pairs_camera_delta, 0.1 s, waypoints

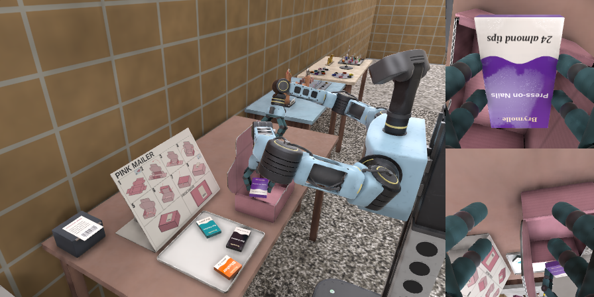R 223 -64 1440, -18 98 11, 80 21 -56, 53, tips 19 -35 131, 19 35 131, -19 34 131, -19 -35 131. L 136 139 1173, 1 90 44, -98 -8 18, 57, tips 19 36 131, 19 -37 131, -19 -37 131, -19 37 131. Base. Camera 789, -2 -89 -46

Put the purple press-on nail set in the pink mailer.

R: rotation rx=-0.1 ry=+0.0 rz=+0.0 grip=-1 thumb thumb_x=+0 thumb_y=+1 thumb_z=-1 index index_x=+0 index_y=+0 index_z=+0 middle middle_x=+0 middle_y=+0 middle_z=+0 ring ring_x=+0 ring_y=+1 ring_z=+0 | L: position x=+36 y=-14 z=+68 rotation rx=+0.7 ry=+9.7 rz=+4.5 grip=-15 thumb thumb_x=+0 thumb_y=-9 thumb_z=-1 index index_x=+0 index_y=+13 index_z=-2 middle middle_x=+0 middle_y=+14 middle_z=-2 ring ring_x=+0 ring_y=-12 ring_z=-2 | base forward=+0 left=+1 turn_left=+0.0
